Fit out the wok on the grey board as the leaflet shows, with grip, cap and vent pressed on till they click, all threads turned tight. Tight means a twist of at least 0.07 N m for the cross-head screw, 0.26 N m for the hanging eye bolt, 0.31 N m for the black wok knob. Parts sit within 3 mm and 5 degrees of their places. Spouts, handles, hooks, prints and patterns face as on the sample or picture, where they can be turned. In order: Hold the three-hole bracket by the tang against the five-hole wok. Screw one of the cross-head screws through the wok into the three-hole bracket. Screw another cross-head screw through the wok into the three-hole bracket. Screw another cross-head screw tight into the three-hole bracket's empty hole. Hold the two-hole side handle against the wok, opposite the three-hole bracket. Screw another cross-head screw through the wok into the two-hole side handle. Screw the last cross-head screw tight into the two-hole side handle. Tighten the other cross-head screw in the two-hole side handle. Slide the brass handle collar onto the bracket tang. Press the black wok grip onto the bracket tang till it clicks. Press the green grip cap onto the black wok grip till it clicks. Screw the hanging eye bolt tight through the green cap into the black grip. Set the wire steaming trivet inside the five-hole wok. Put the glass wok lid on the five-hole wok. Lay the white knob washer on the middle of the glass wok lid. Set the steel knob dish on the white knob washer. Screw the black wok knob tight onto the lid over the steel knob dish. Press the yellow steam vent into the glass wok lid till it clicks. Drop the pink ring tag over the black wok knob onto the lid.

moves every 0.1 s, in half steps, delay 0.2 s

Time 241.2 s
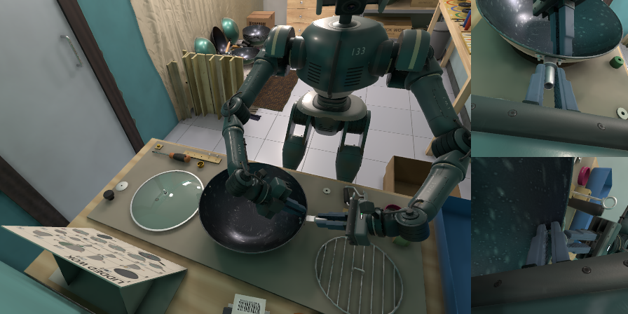C544 R533668353582556489557422525007e487629435 L540663343417541537541501591014e639635376

R506496501566536471500
R506496501568538472500
R506496501568538470500
R506494499562536473500
R506494499553532478500
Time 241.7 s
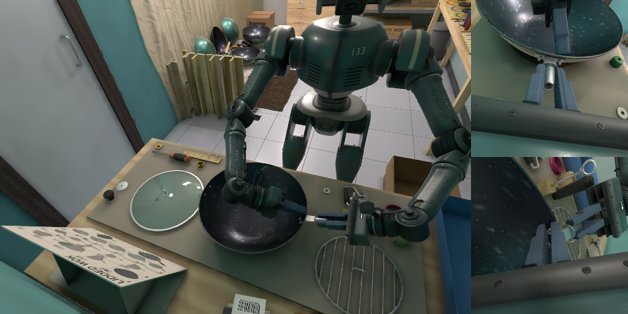C544 R533668353591541488534414462007e490631433 L540663343417542537541501591014e639634376

R504496498538522484500
R504496498519510490500
hold
hold
R504496500502502498508
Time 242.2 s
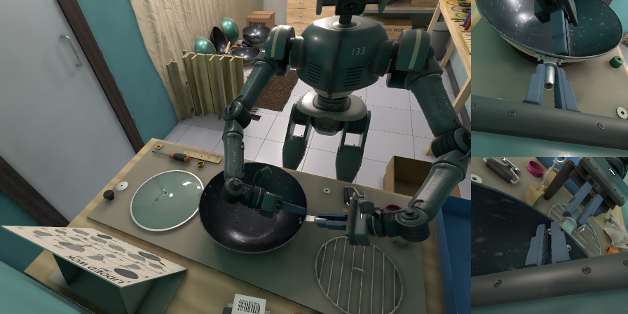C544 R533667353593533482512428432007e488634437 L540663343417542537541501591014e639634376

hold
hold
hold
R504502500490492503500
R502502502469480510500
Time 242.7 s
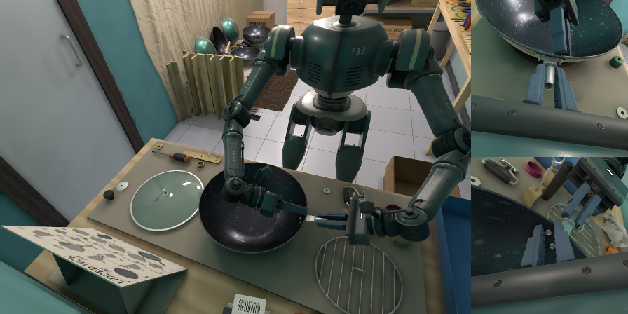C544 R534667353593533481512428431015e487635437 L540663343417542537541501591014e639634376

R502504502447468520500
R500508502430458526500
R498508502420454531500
R498508498415454534500
R498506496421458535500
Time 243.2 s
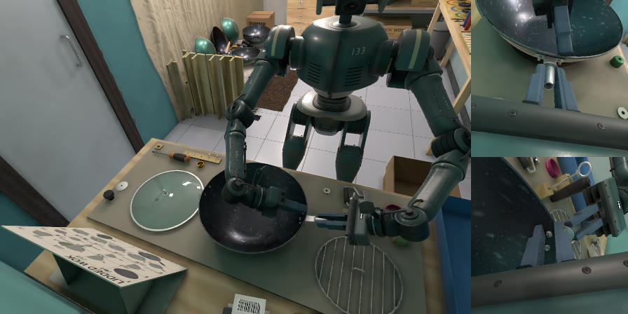C544 R534667354591541490537411473015e491632433 L540663343417542537541501591014e639634376

R499504494432466532500
R500502496453478525500e474490513
R500506500479490512500
R500506500494498503500
hold
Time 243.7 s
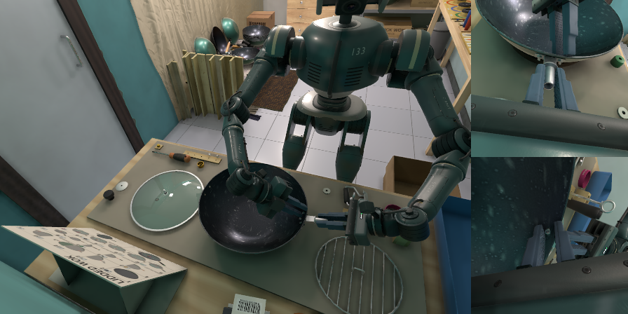C544 R533668353580558488558428537015e487629435 L540663343417542536541502591014e639635376

hold
R500508500502502500495
hold
R502506500502500500496
hold
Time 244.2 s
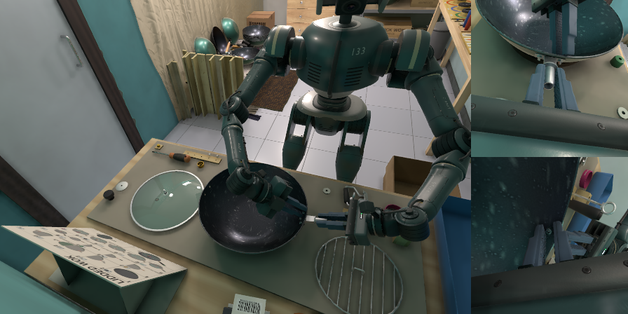C544 R533668353580558487558428538010e486629435 L540663343417542536541501591014e640635376

R502502500502500500497
hold
hold
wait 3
R502502500510506497500
R504500500527514489500
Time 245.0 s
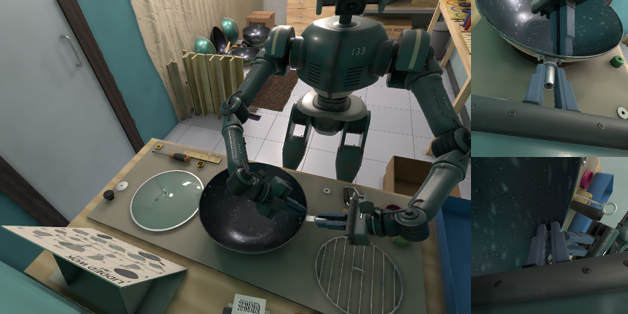C544 R533668353580558488558428538006e486629435 L540663343417542537541501591014e639635376

R504500502545524481500
R506498503557530477500
R506498501566534473500
R506496501568536470500
R506496501568538470500
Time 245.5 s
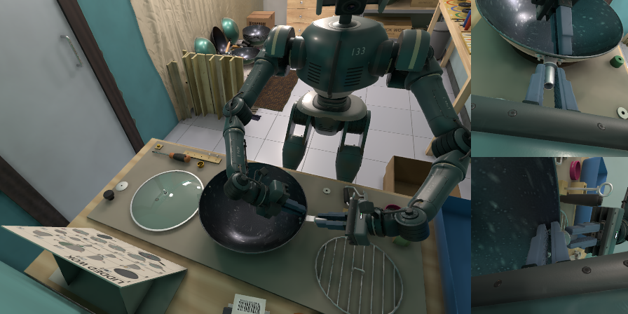C544 R533668353586551491551414502006e489629433 L540663343417542537541501591014e639634376

R506496501568540472500
R506496499562536473500
R506496499553532476500
R504496498538522482500
R504496498519512492500
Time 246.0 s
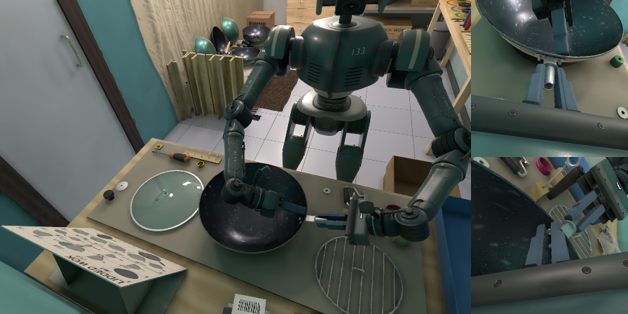C544 R533667353592535485520421442007e489632435 L540663343417542537541501591014e639634376

hold
hold
R504498498502500496500
hold
hold
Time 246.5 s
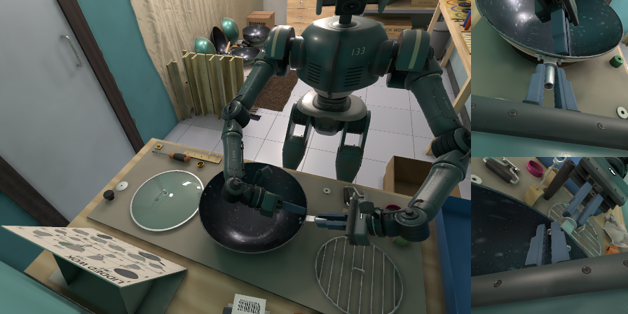C544 R533667353592533482512428432007e487634437 L540663343417542537541501591014e639634376

hold
R504496498502500498508
hold
hold
hold
R502502502490494503500
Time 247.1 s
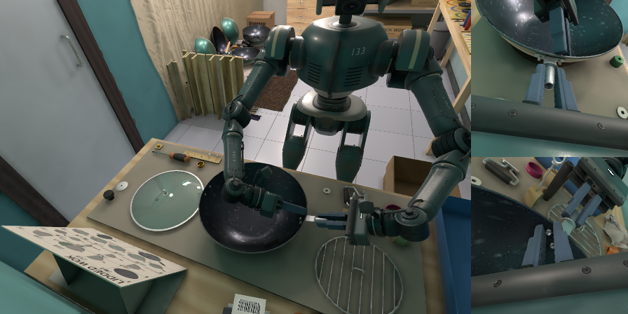C544 R534667353593533482512428431015e488634436 L540663343417542537541501591014e639634376

R502502504468480512500
R502504504445468520500
R500506502428460526500
R498508500420454531500
R498508498417454535500
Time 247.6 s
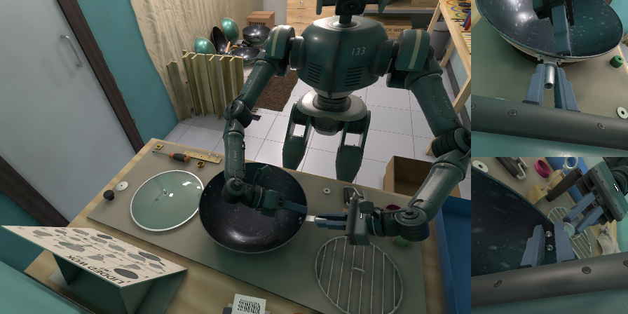C544 R534667354592537487526417451015e489632434 L540663343417542537541501591014e639634376

R498506496421458535500
R499504494432466532500
R500502496453478523500
R500506500479490512500
hold
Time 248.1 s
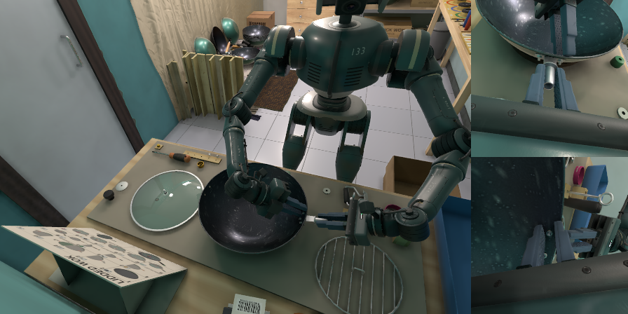C544 R533668354583555489556422528015e488629434 L540663343417542536541502591014e639635376

hold
R500506500502500502494
hold
hold
R502502500500502500497
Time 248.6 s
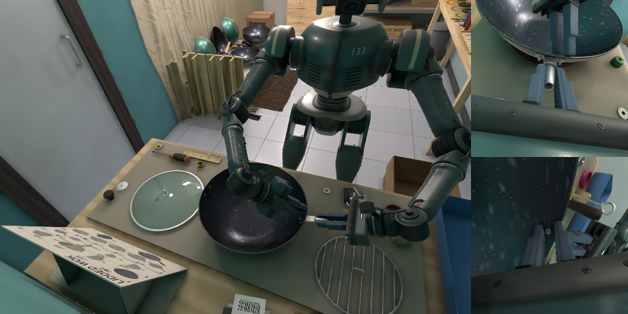C544 R533668353580558488558428538013e486629435 L540663343417542536541502591014e640635376

hold
hold
hold
R502502500502500498497
R502502500504502498500
R502500500517510492500
